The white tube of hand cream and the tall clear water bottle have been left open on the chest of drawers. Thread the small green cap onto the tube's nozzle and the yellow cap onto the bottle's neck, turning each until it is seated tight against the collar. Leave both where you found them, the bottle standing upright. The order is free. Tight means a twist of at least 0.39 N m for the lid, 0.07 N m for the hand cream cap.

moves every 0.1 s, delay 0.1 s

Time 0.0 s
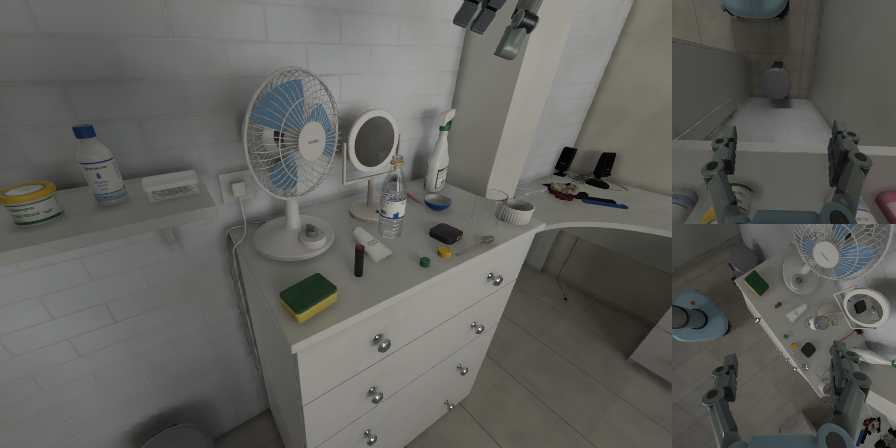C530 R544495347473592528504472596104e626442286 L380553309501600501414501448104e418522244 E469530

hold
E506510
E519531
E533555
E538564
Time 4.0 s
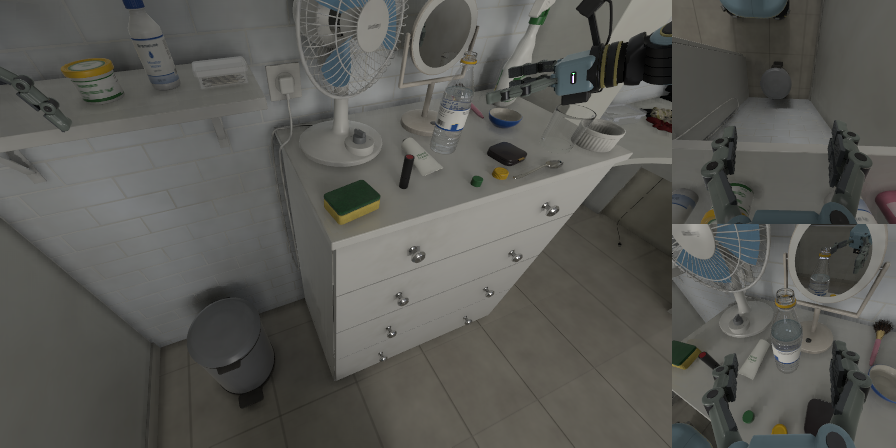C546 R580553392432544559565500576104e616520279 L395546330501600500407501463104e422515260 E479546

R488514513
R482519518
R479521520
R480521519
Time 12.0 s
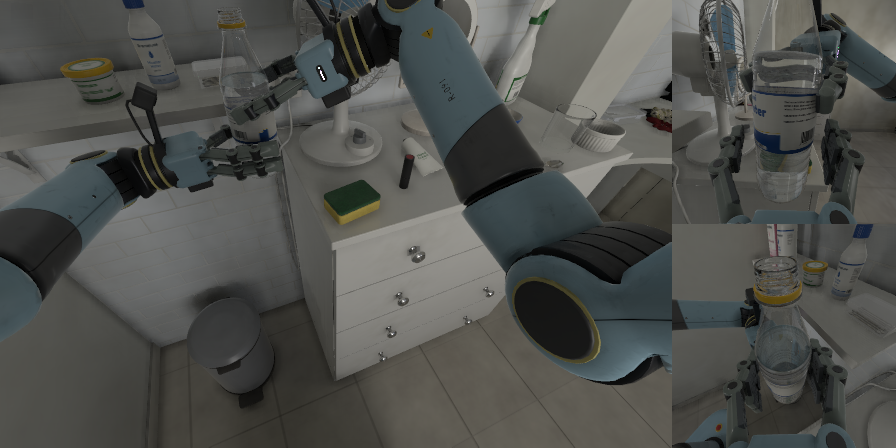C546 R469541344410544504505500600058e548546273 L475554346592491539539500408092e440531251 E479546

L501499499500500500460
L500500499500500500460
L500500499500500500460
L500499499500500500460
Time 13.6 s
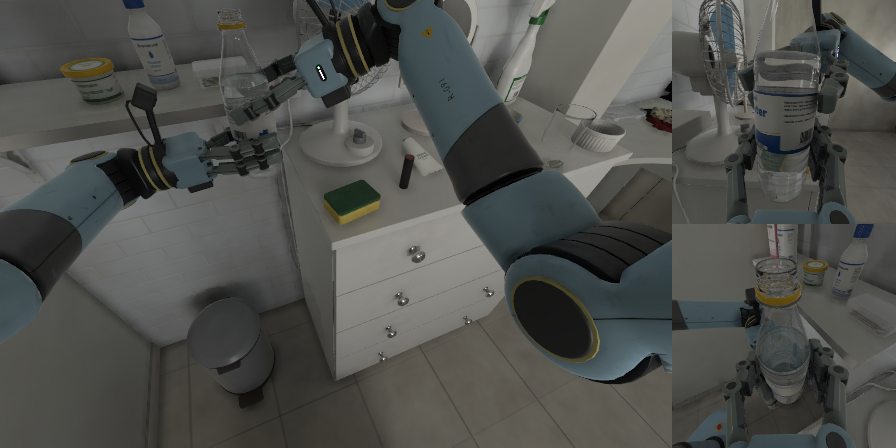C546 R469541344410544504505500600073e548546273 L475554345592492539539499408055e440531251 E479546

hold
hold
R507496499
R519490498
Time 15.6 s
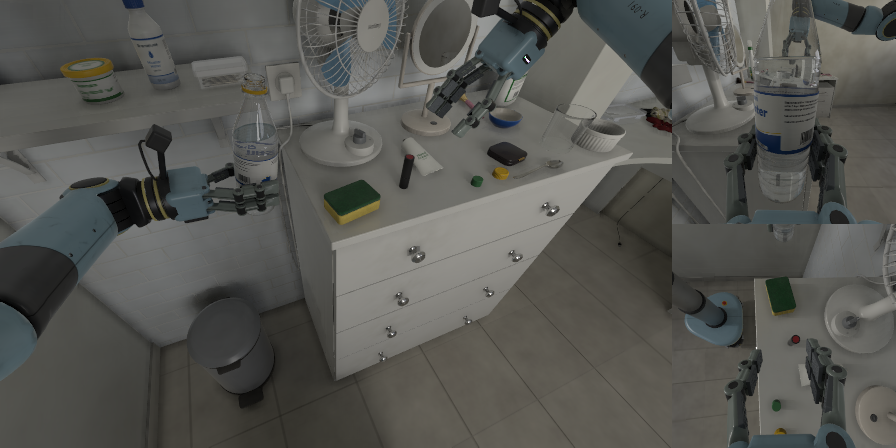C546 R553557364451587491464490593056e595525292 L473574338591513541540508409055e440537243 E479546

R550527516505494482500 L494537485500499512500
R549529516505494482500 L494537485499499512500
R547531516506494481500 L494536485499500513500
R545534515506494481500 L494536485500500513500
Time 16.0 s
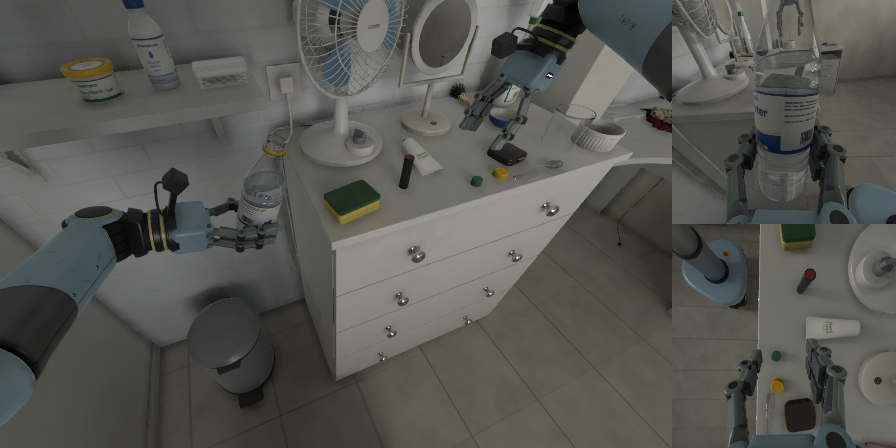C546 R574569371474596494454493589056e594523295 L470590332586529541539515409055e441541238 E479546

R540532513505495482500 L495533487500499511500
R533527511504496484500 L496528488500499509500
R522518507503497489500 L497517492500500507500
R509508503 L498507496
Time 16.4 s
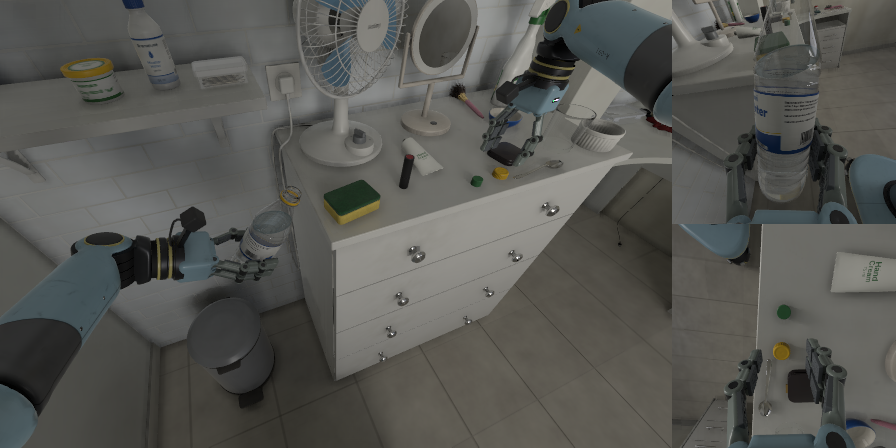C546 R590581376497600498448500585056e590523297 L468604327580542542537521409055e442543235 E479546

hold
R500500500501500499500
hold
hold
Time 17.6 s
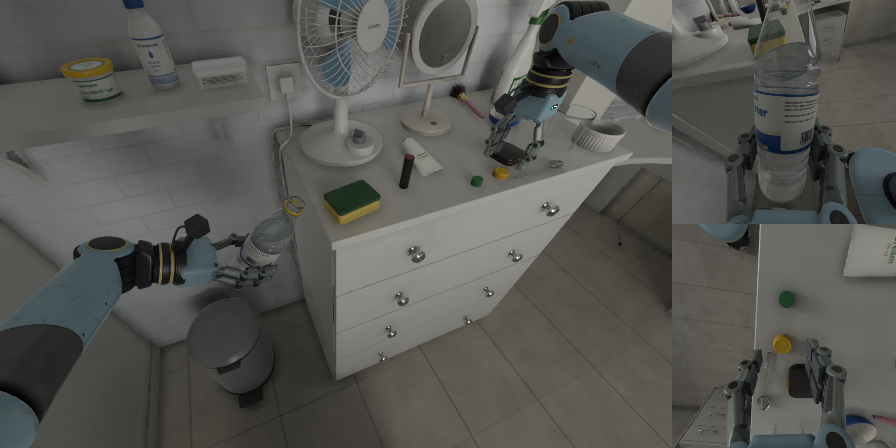C546 R591583377500600500447500585056e590523297 L468605327580544542536522409055e442543235 E479546

R503523498
R501518499
R500510500
hold
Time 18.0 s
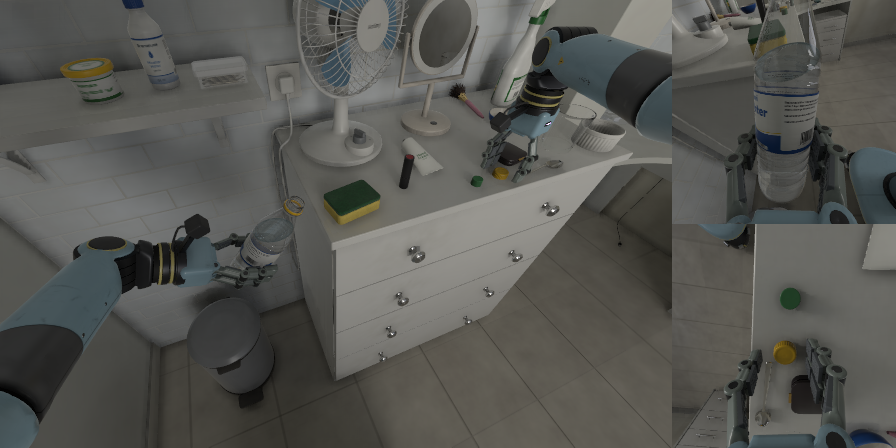C546 R592592377500600500447500585056e587523298 L468605327580544542536522409055e442543235 E479546

hold
R501499499500500500460
R501499499500500500460
R500499499500500500460
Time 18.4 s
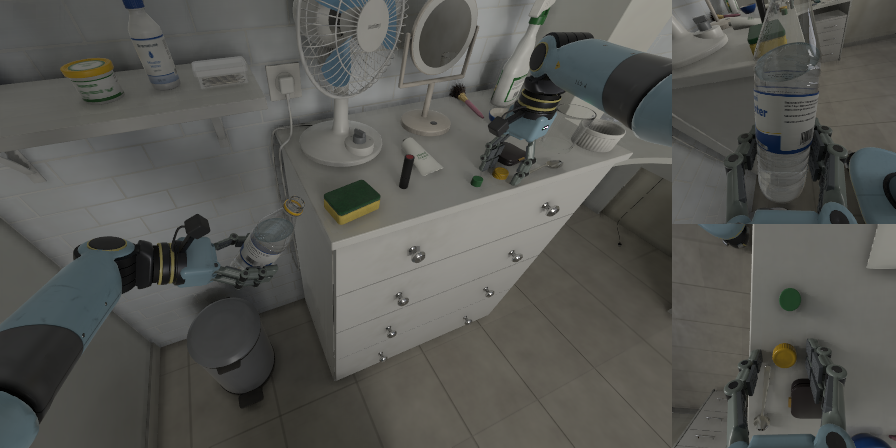C546 R592592377500600500447500585055e588523298 L468605327580544542536521409055e442543235 E479546

R500499499500500500460
R500500499500500500461
hold
hold
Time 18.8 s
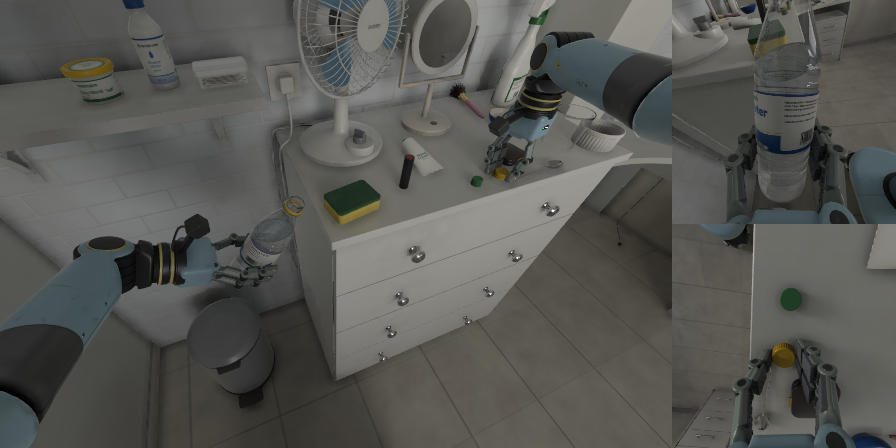C546 R592592377500600500447500585030e588524298 L468605327580544542536522409055e442543235 E479546

hold
hold
hold
R500491499
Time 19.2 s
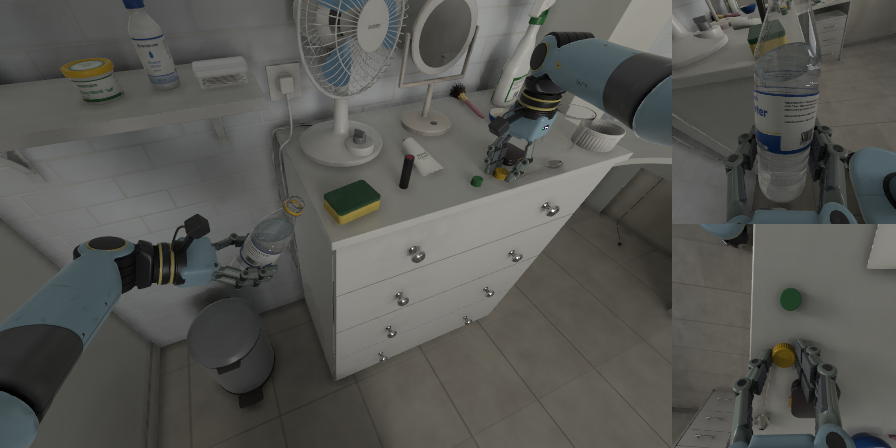C546 R592592377500600500447500585030e588524298 L468605327580544542536522409055e442543235 E479546

R498482498501500501500
R489474494503497504500
R477472488505493508500
R469472484507490511500
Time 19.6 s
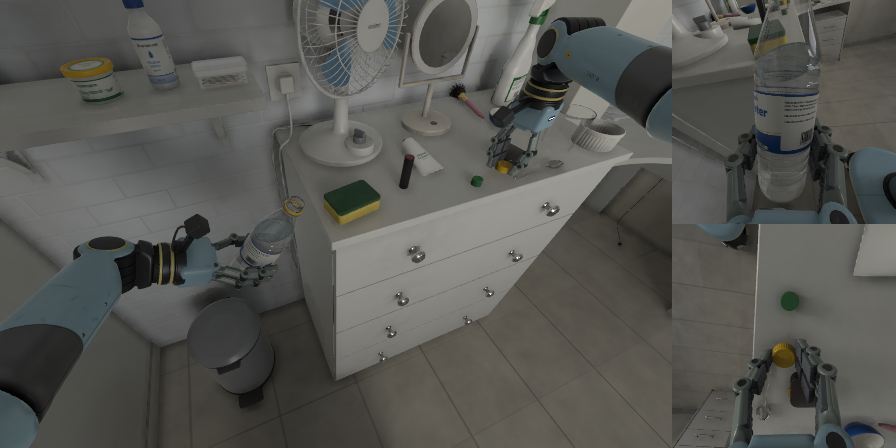C546 R589584375497600503445495583030e594526292 L468605327580544542536521409055e442543235 E479546

R465474481507488513500
R462476480507487514500
R460477479507488514500
R457479478507487514500
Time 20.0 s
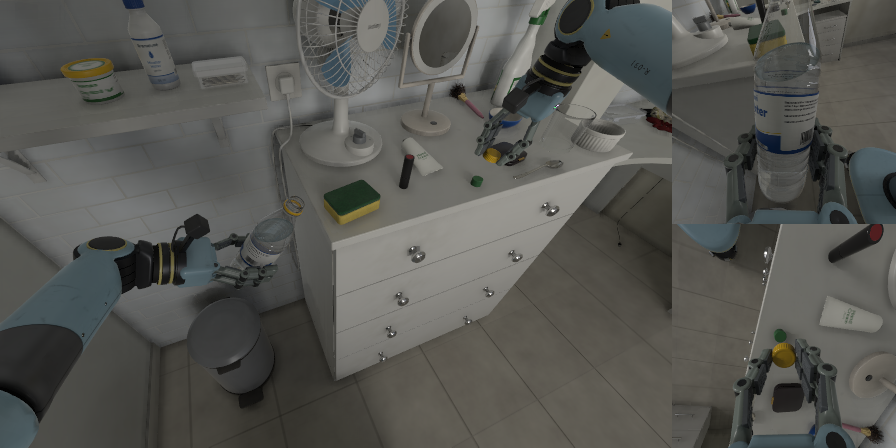C546 R574573367478597512434476571030e604529281 L468605327580544542536521409055e442543235 E479546

R454482477508487513500
R452484476507486513500
R452485476507485512500
R452486476507485510500
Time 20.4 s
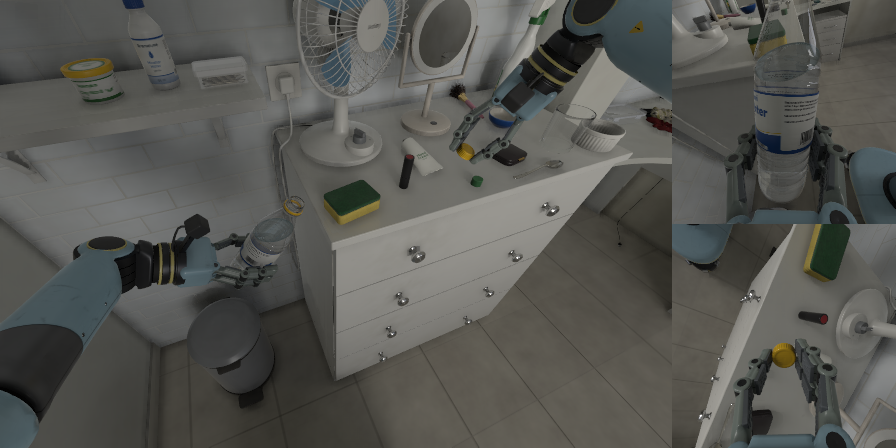C546 R555566358459590516427457553030e608531275 L468605327580544542536522409055e442543235 E479546

R451487475507484508500
R450488474507483506500
R450489474506482505500
R450491474506482504500
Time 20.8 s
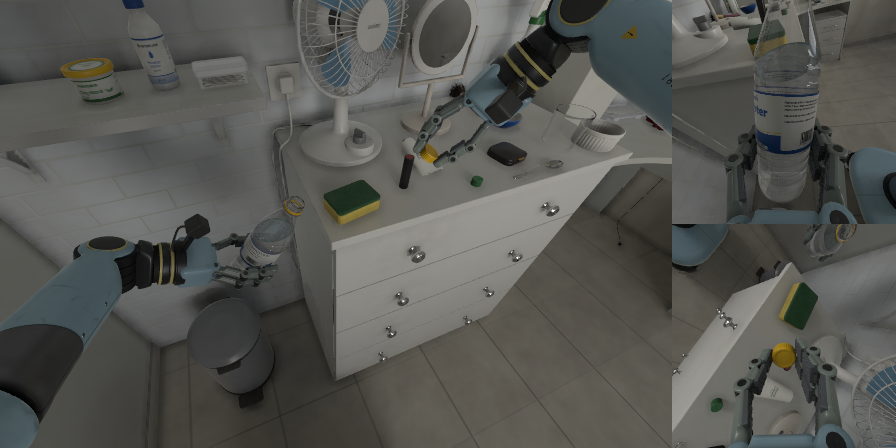C546 R534561347447584514422445530030e598539271 L468605327580544542536522409055e442543235 E479546

R450492474506482502500
R450494475505483501500
R451497476505483499500
R452502477505482498500
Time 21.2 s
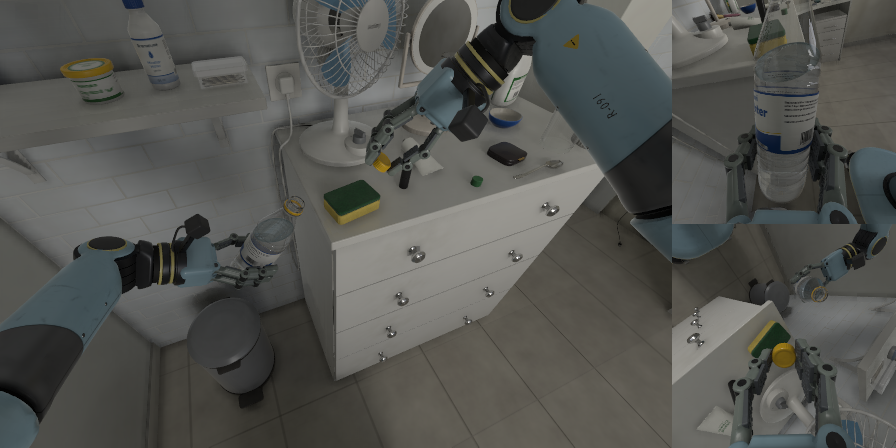C546 R513559336442581506419442505030e575548267 L468605327580544542536522409055e442543235 E479546

R454506479505482498500
R460507483505485498500
R470506487504489498500
R484503492502494499500
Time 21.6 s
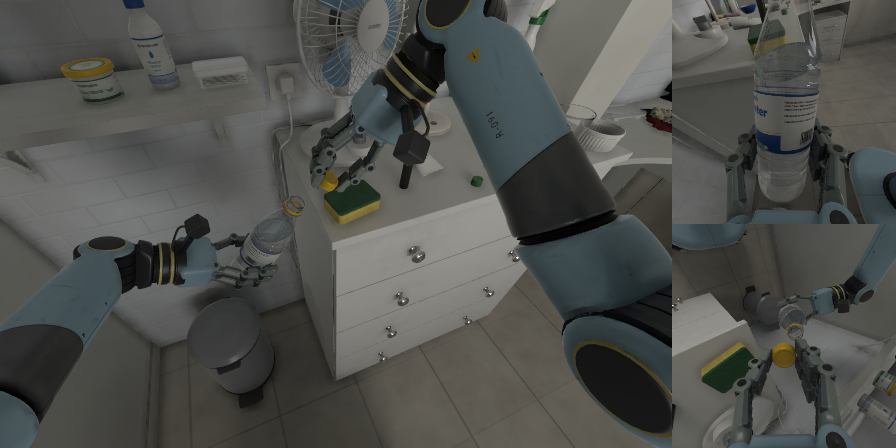C546 R494562328444583499419445481030e552551261 L468605327580544542536522409055e442543235 E479546

hold
hold
R501500500
hold
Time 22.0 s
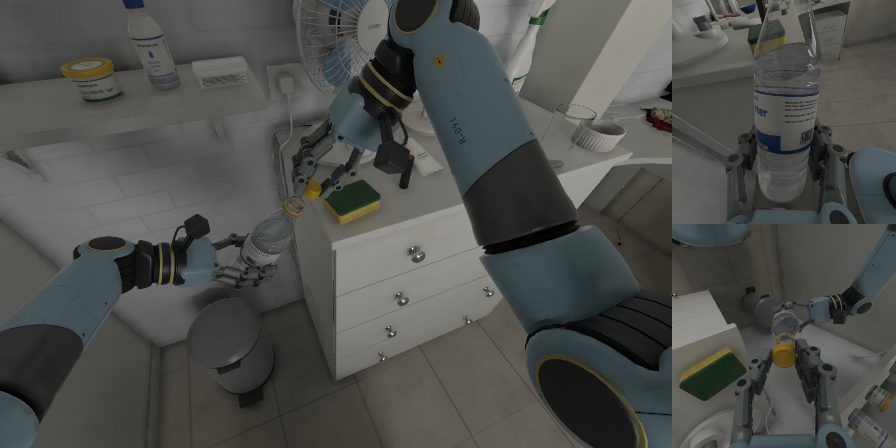C546 R492562327445583497419446477030e549551261 L468605327580544542536522409055e442543235 E479546

hold
R497504500
R493508500
R492509499
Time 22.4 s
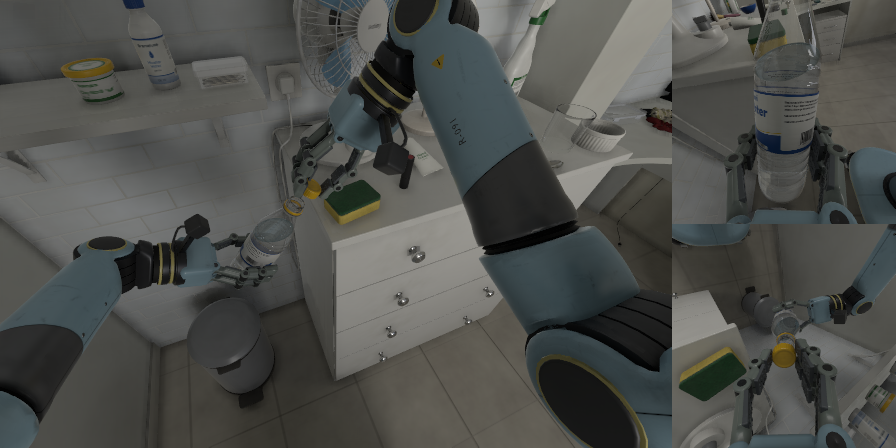C546 R491564327445583497419446477030e548551260 L468605327580544542536522409055e442543235 E479546

R492509499
R494508500
R496506499
R497505499
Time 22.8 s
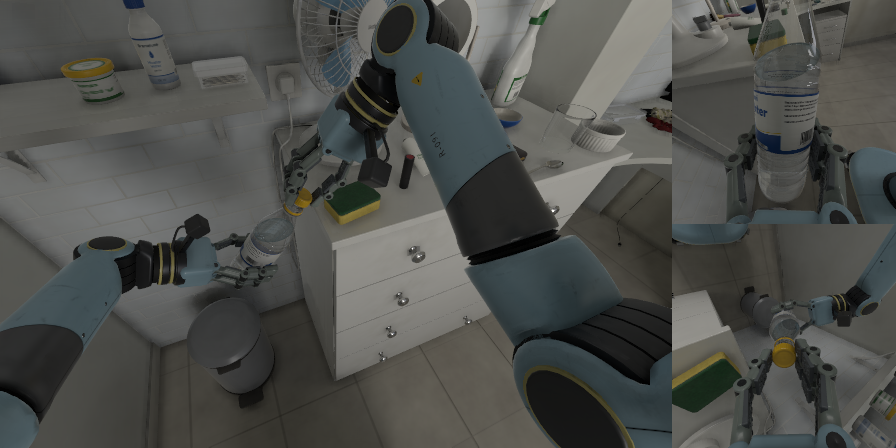C546 R488568327445583497419446477030e546551259 L468605327580544542536522409055e442543235 E479546

R497504499
R498504499
R498503499
hold
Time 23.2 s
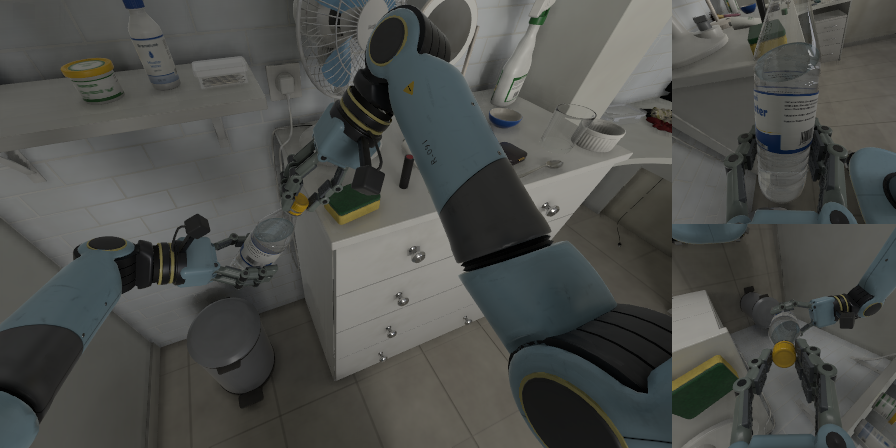C546 R487569327445583497419446477030e545551258 L468605327579544542536521409055e442543235 E479546

hold
hold
R500501500488519500500
R499501500475538499500
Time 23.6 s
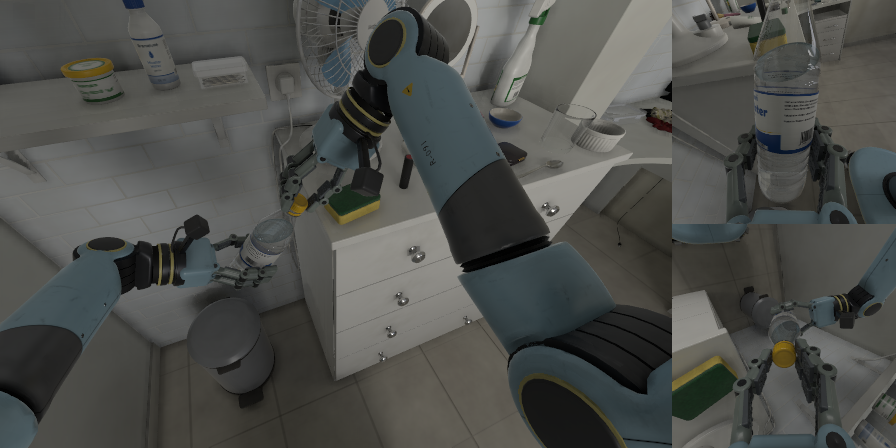C546 R487569327445583497419445481030e545551258 L468605327580544542536521409055e442543235 E479546

R499501500470546499500
R499501500469546499500
R500502500469546499500
R500501500469547498500
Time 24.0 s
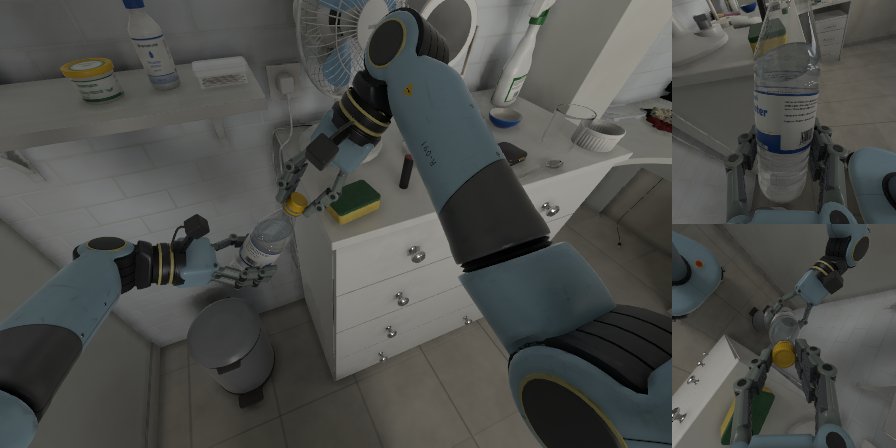C546 R486569327445583497430455556030e545551258 L468605327579544542536521409055e442543235 E479546

R500501499469547498500
R499501499469547499500
R499502500470547499500
R500502500470547498500
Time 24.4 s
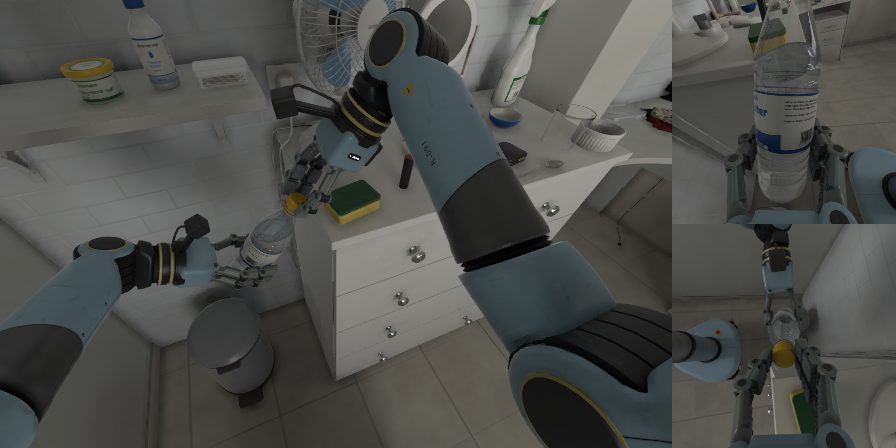C546 R487570327444583497486494599030e545551258 L468605327579544542536521409055e442543235 E479546

R500501500469547498500
R500501500469547498500
R500501500470547498500
R500502500470547498500
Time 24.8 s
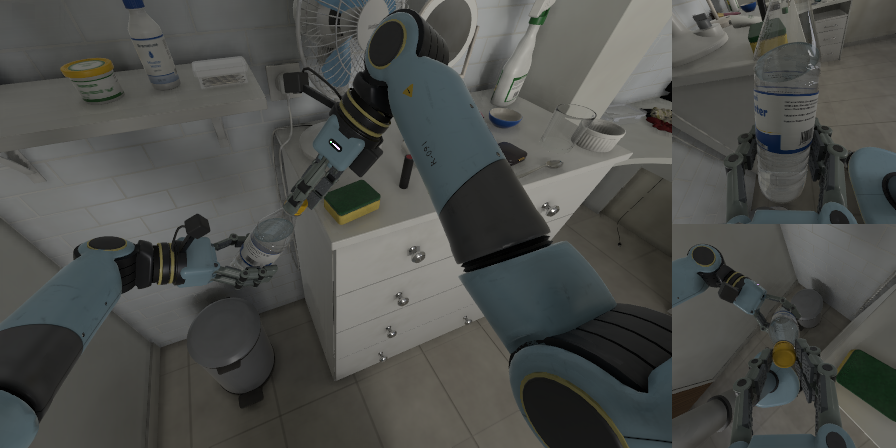C546 R486570327444583497550537578030e545551258 L468605327579544542536521409055e442543235 E479546

R500502500469547498500
R500502500469547498500
R500501500470547498500
R500501499470546498500
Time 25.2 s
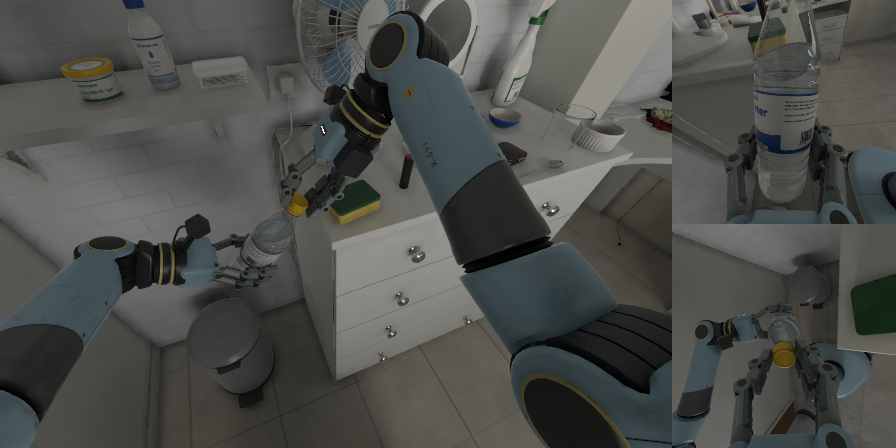C546 R486570327444583497582556508030e545551258 L468605327579544542536521409055e442543235 E479546

R500501499469546498500 L500497499
R500502500469547498500
R500502500469546498500
R500501500470545498500
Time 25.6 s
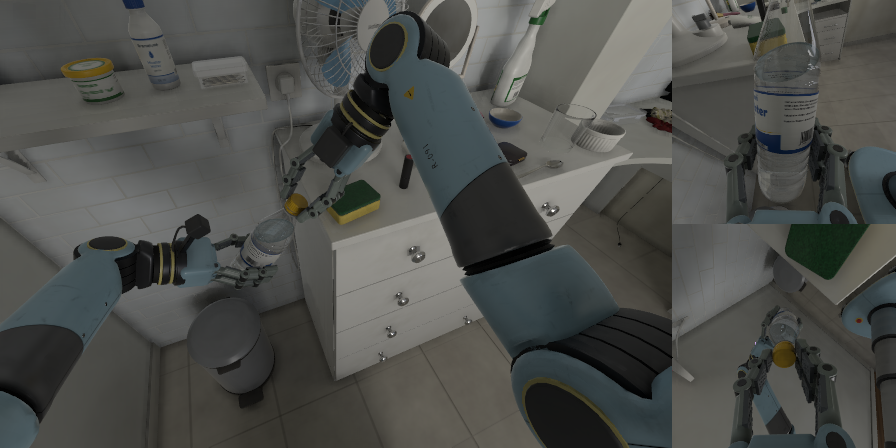C546 R486570326444583498562540433030e545551257 L468605327579544542536521409055e442543235 E479546

R500501500470544498500
R499501499469545498500
R499501499469546498500
R499501500469546498500
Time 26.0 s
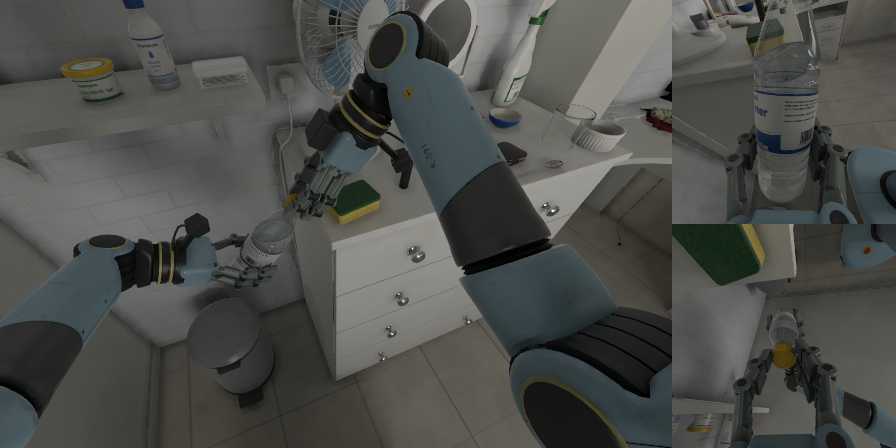C546 R486570326445583498506501400031e545551257 L468605327580544540535520408055e441542236 E479546

R500501499469546499500
R500501499471543499500
R499501500481528499500
hold
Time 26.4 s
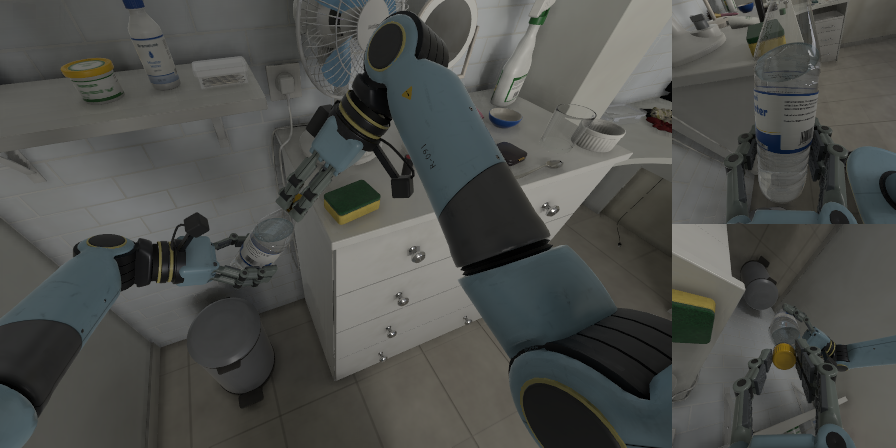C546 R486570327445583498449464422031e545551257 L468605327580544540535521409055e442542236 E479546

R499500499498503500500
hold
R500500499499502500526
hold
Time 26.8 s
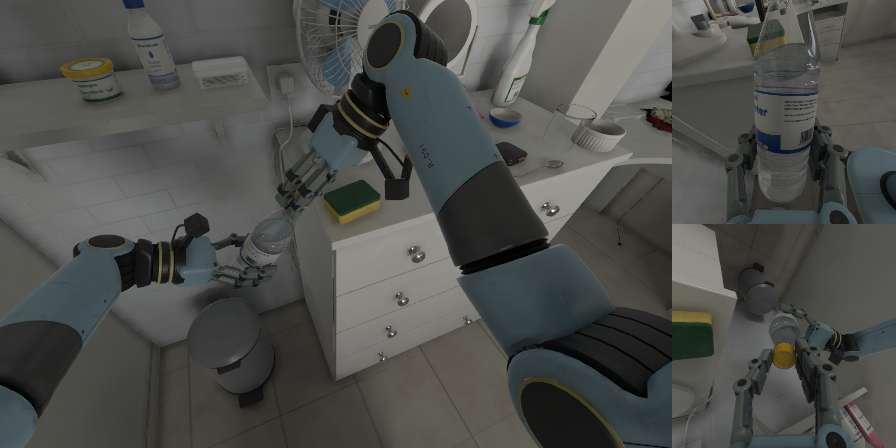C546 R486570327445583498447463424030e545551257 L468605327580544540535520409055e442542236 E479546

hold
hold
hold
hold
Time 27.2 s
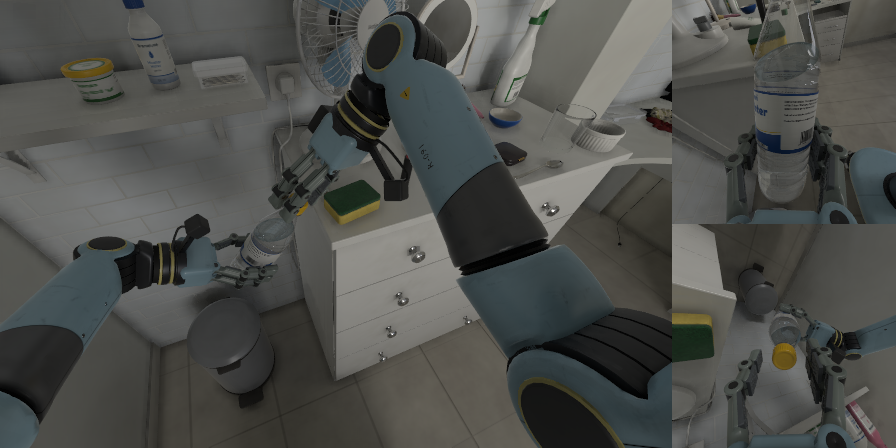C546 R486570327445583498445462425056e545551257 L468605327580544542536522409055e442543235 E479546

R501498500
R506491500
R511484500
R516484504501498500500
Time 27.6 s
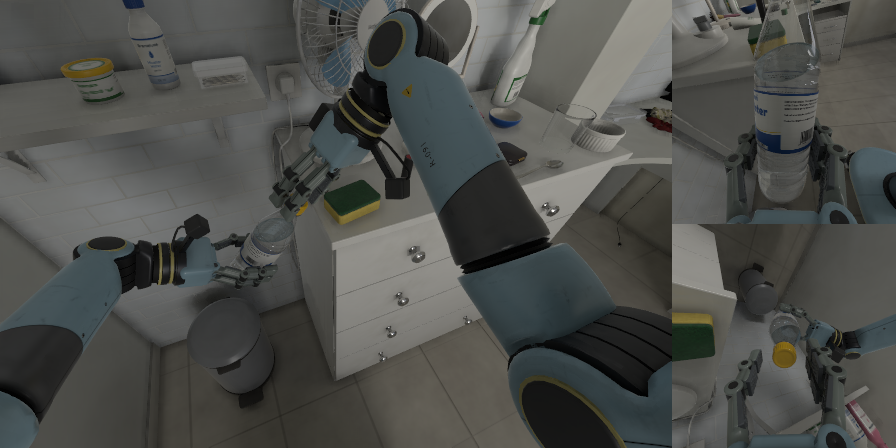C546 R488568327445583498445462425056e547551259 L468605327580544542536522409055e442543235 E479546

R519489510502496500500
R522497518504493500500
R522503522507488501500
R514503515515477501500
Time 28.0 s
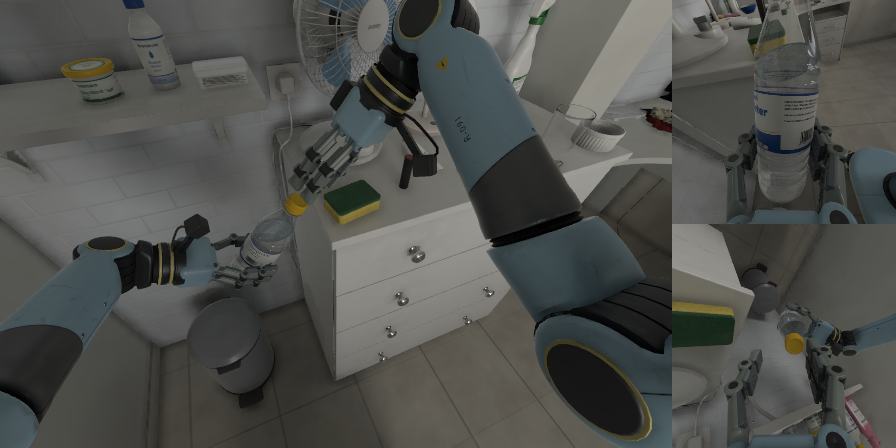C546 R496564332445584497452466419056e557549267 L468605327580544542536522409055e442543235 E479546

R505501505524466501500
R500499499528460501500
R500499498528459501500
R500500500528459501500
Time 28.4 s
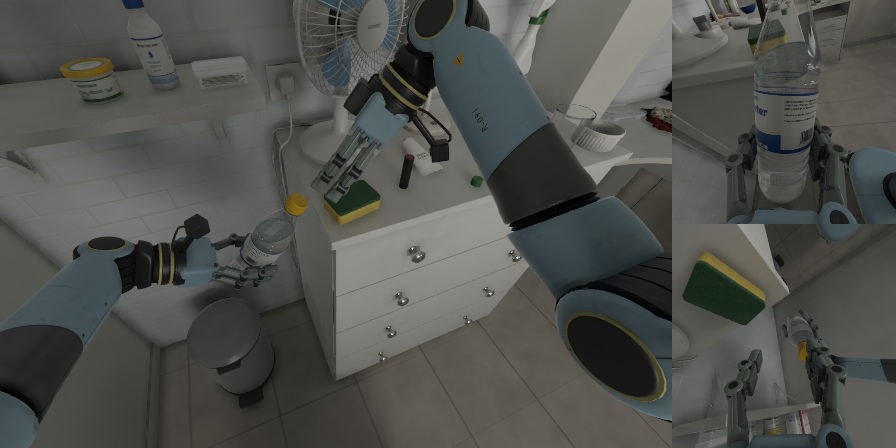C546 R498565335445583497499497400056e558549268 L468605327580544542536522409055e442543235 E479546

R500500500528459501500
R500499499528458501500
R500499499528458502500
R500499499528459502500
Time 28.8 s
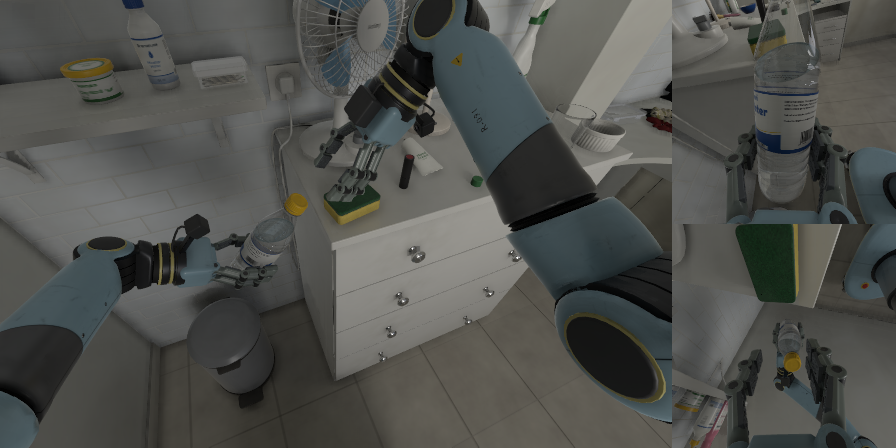C546 R498565335445584498556535425056e558549268 L468605327580544542536522409055e442543235 E479546

R500500499528459501500
R500500499528459501500
R500499500527459501500
R500499500528459501500
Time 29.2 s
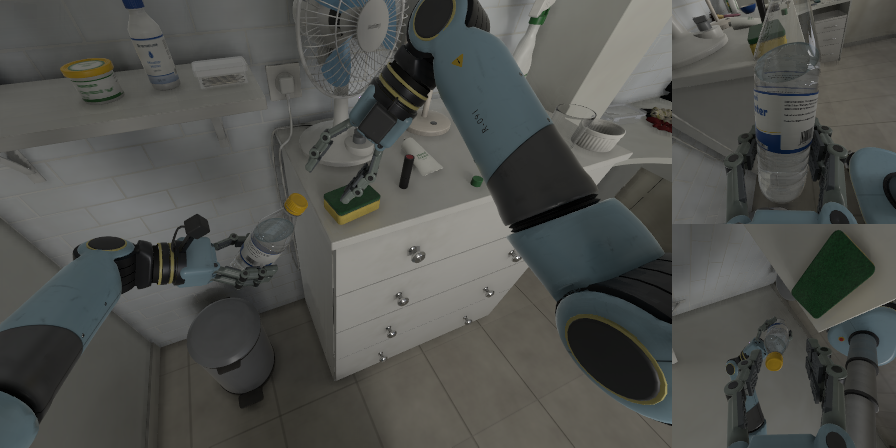C546 R498565335445583498583555489056e558549268 L468605327580544542536522409055e442543235 E479546

R500499500528458501500
R500500499528458501500
R500499499528459501500 L500497500500500499500
R500500499527459502500 L501489503500500497500
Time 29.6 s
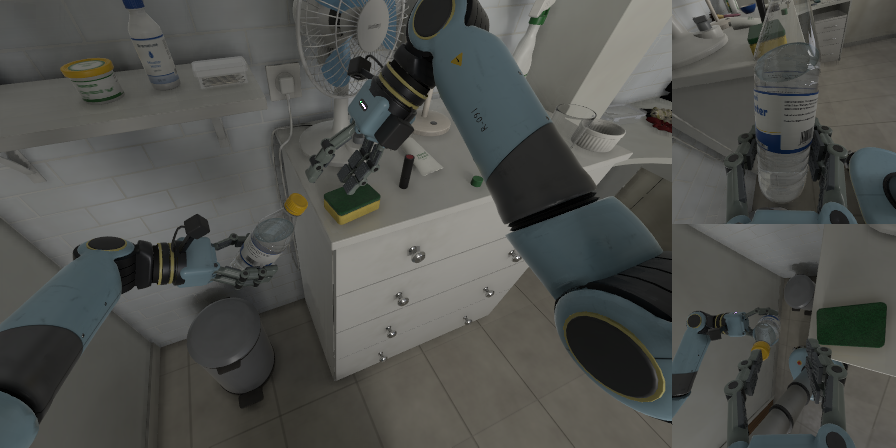C546 R498565335445583498566545560056e558549268 L468605327580544542536521409055e442543235 E479546

R501499499527459502500 L503479507500500494500
R501499500528459501500 L505470511500500490500
R500498500527461501536 L506464513500501488500
R496488501517476505500 L505461514500501487500
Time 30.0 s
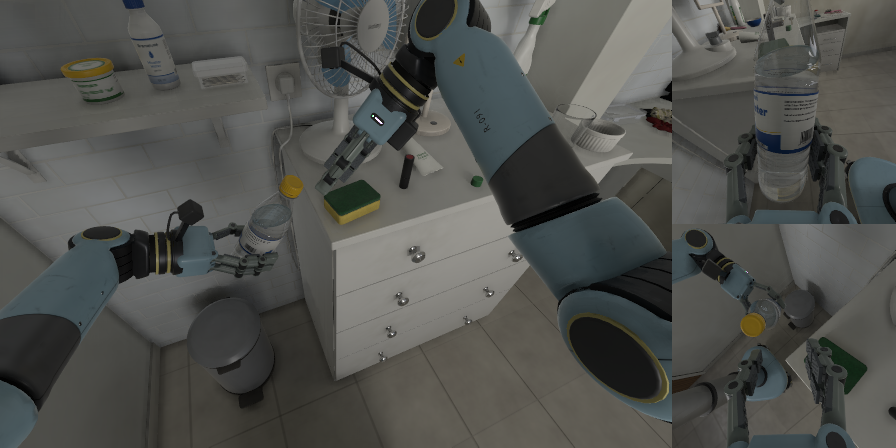C546 R498565335445583498515513598057e558549268 L469595330584535542538517409055e441541238 E479546

R493476504507492509500 L505460514501501487500
R491465507502500513500 L506461513501501487500
R488459509501502515500 L506461514500500487500
R487455509501502517500 L505461514500500487500
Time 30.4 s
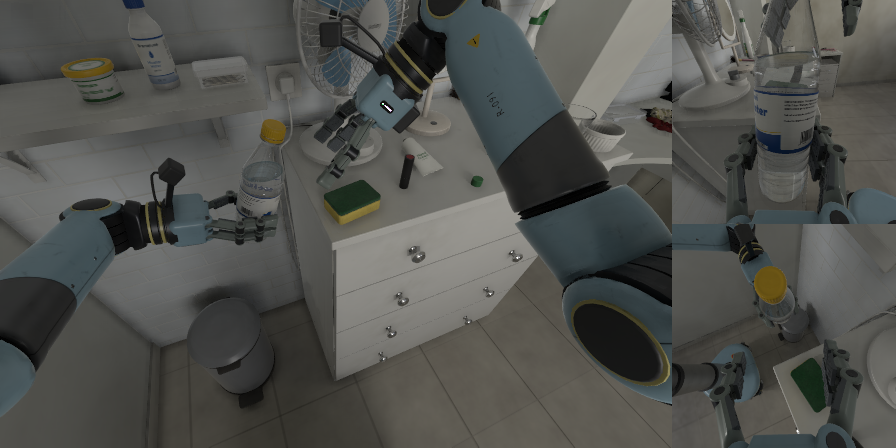C546 R495554337433575499501502600092e562547272 L472579336590518541539510409055e440538243 E479546

R486453509501502518500 L505461514501501487500
R487454509501502517500 L506461513501501487500
R488455510501502517500 L506462513500501488500
R490461508501501515500 L505467511500501490500
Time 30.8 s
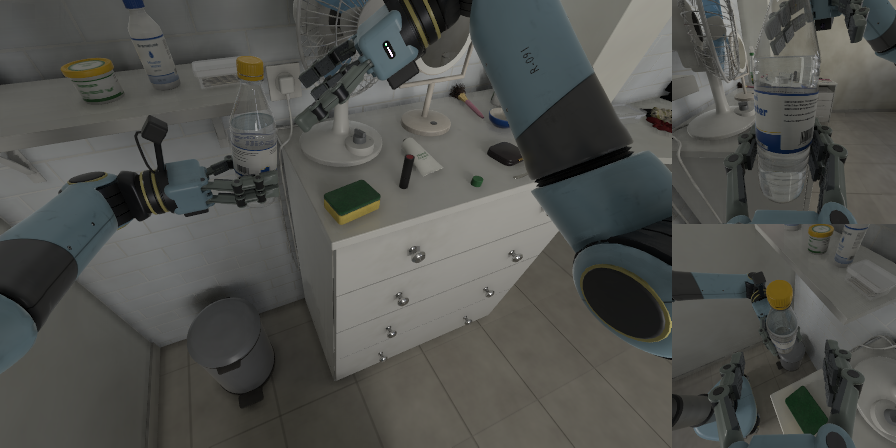C546 R489534341417556503504501600092e565544278 L474563342592501540540503408055e440533248 E479546

R492469506501501512500 L503474509501500492500
R495483503 L501486504
R498494500500500503500 L500494501500500498500
R500499499500500501500
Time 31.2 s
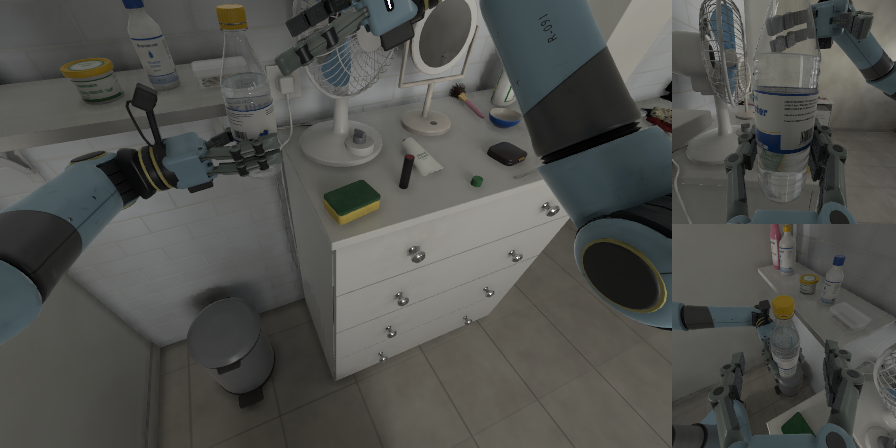C546 R486524344411544504504500600092e565543280 L475554346592492539539500408055e440531250 E479546

hold
hold
hold
R493508499
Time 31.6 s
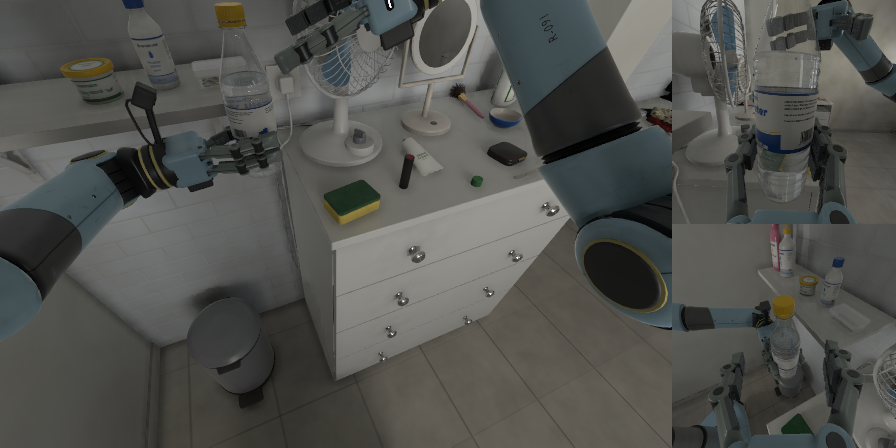C546 R486524344410544504504500600092e566543280 L475554346592491539539499408055e440531251 E479546

R486518500
R480525501
R477526502
R476524501
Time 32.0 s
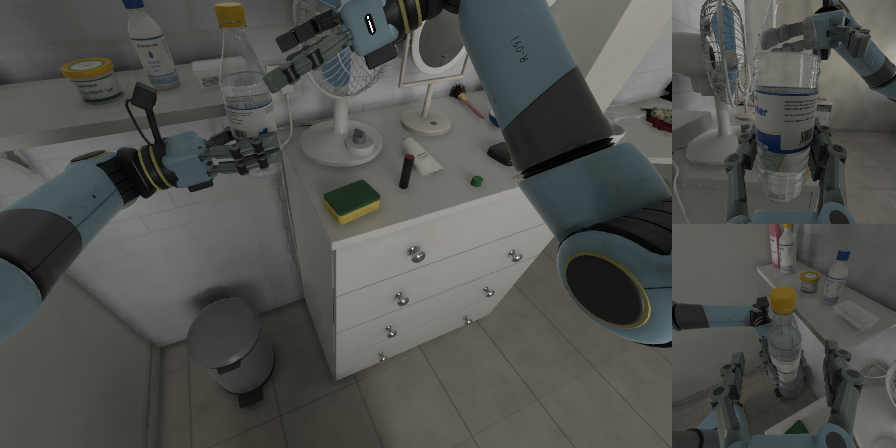C546 R480532344410544503504500600092e557545276 L475554346592491539539499408055e440531251 E479546

R478519500
R482514500
R486510500
R492505500
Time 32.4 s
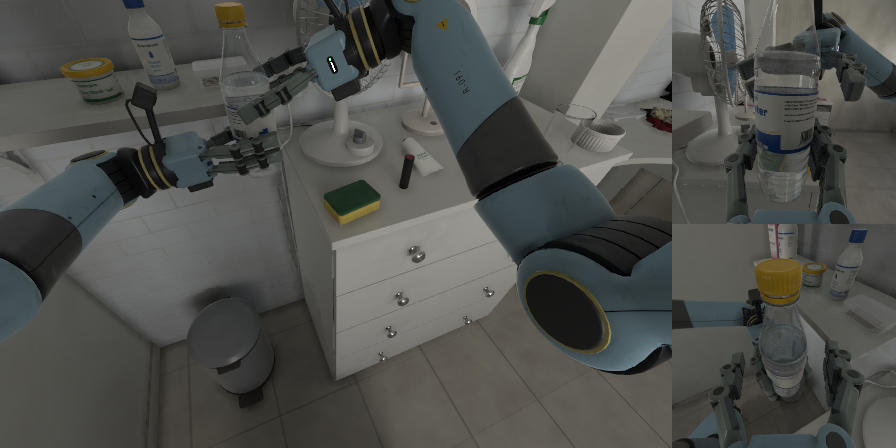C546 R471540345410544503504500600092e549546273 L475554346592491539539499408055e440531251 E479546

hold
hold
R501500499500500500460
R501500499500500500460
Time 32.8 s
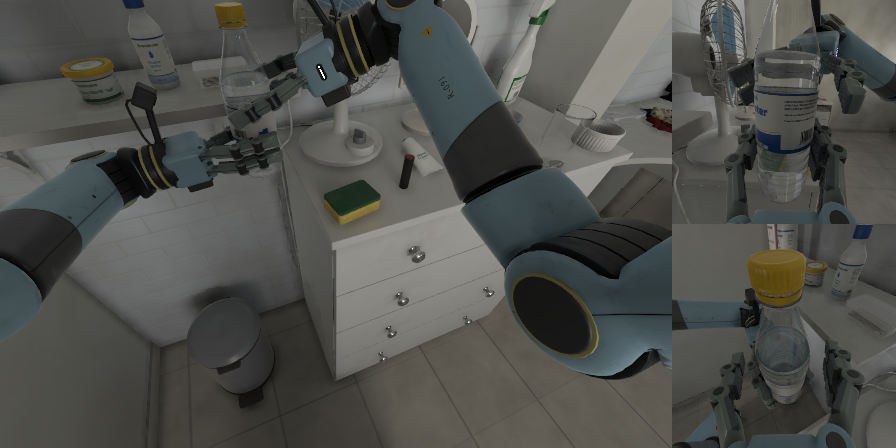C546 R469541345410544504504500600092e548546273 L475554346592491539539499408055e440531251 E479546

R500499499500500500460
R500499499500500500460
R500499499500500500460
R501500499500500500460
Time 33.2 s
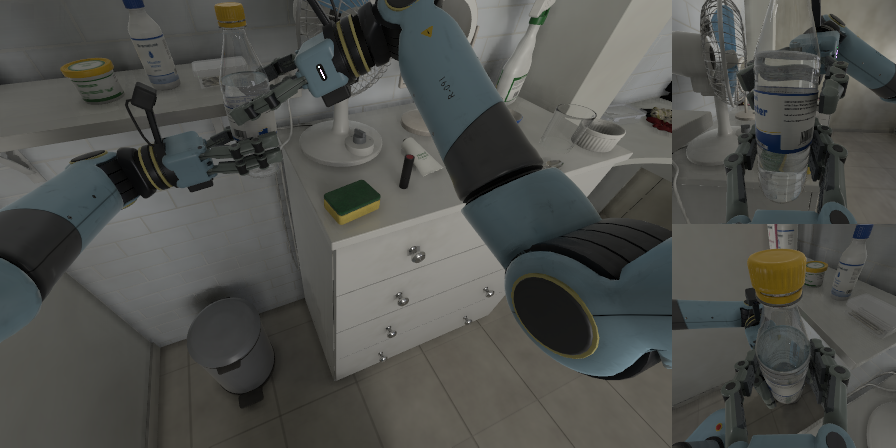C546 R469541345410544503504501600056e548546273 L475554346592491539539499408055e440531251 E479546

R501500499500500500490
R501500499500500500490 L500499499500500500490
R500499499500500500490
hold
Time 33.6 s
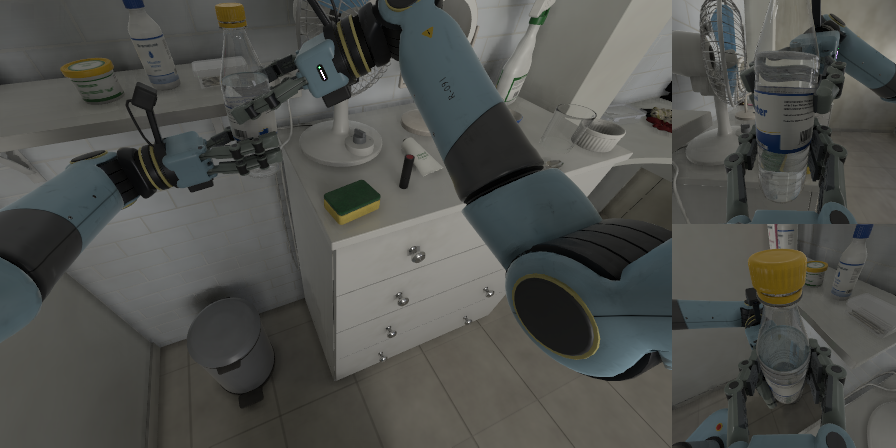C546 R469541345410544503504501600055e549546273 L475554346592492539539499408054e440531251 E479546

hold
hold
hold
L500499500501500500537
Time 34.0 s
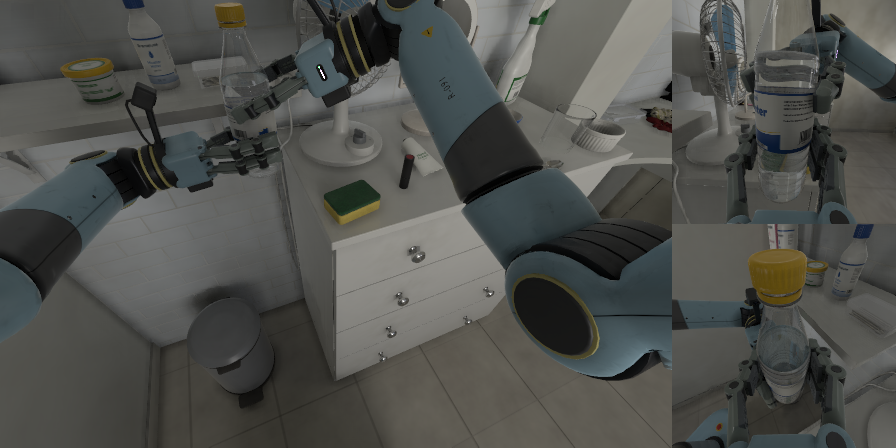C546 R469541345410544503504501600055e548546273 L475554346592491539539499408054e440531251 E479546

hold
hold
hold
hold
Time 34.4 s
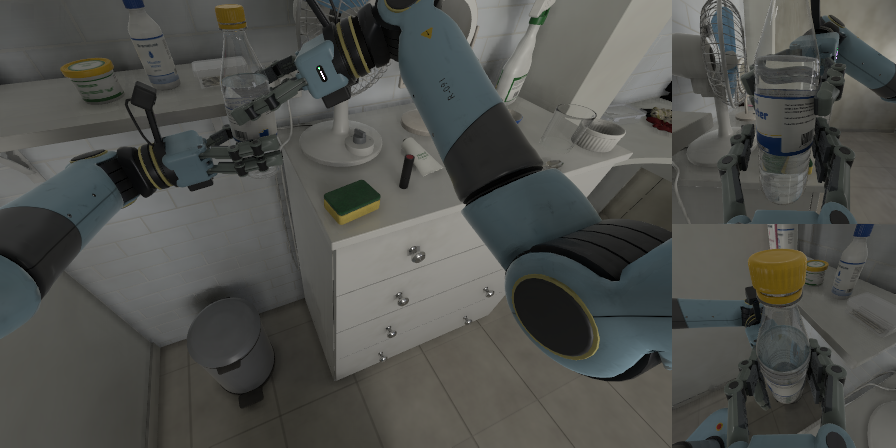C546 R469541345410544503504501600055e548546273 L475554346592491539539500408086e440530251 E479546

hold
L492500495
L477501489
R507498502501501501500 L466503485
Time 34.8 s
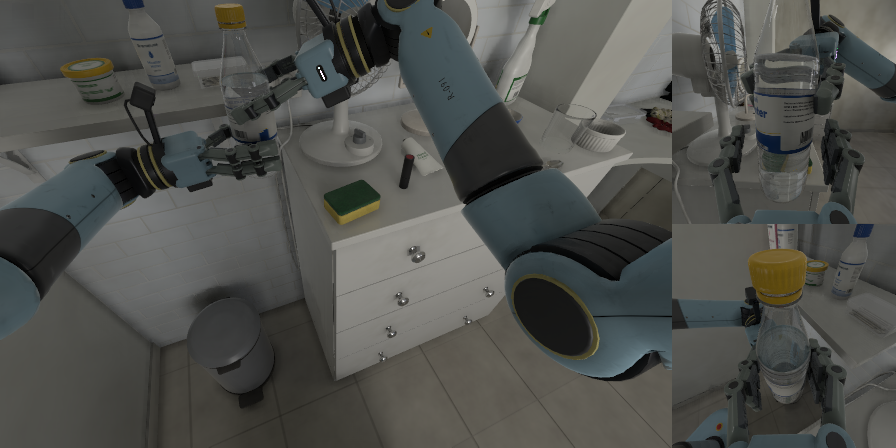C546 R469541345410544503504501600056e548546273 L472554345592491539539500408092e437532249 E479546

R519498506502503501500 L462503483500500500500
R534497511503505502500 L471502487
R546497515504506503500 L488500494
R552497518504507503500
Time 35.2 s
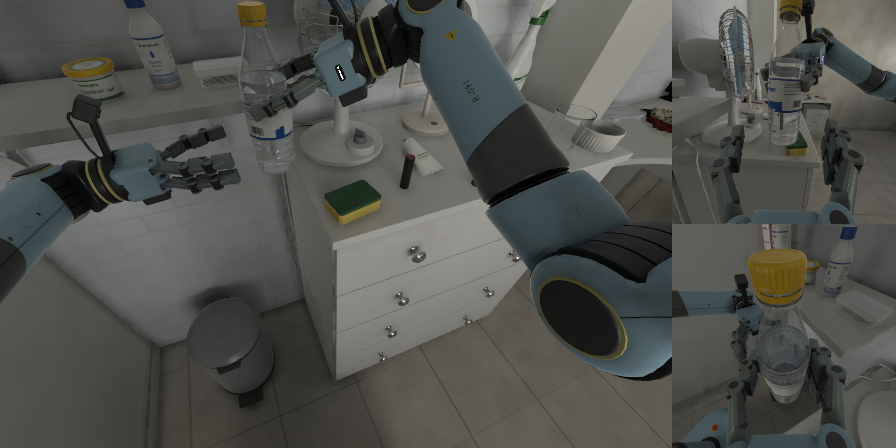C546 R480540348410542510509498600056e563547274 L459555339592492539539500408092e432533246 E479546

R552498521504507502500 L502499499
R549499523503507501500
R547499525502507500500 L499500499
R547499528501507500500
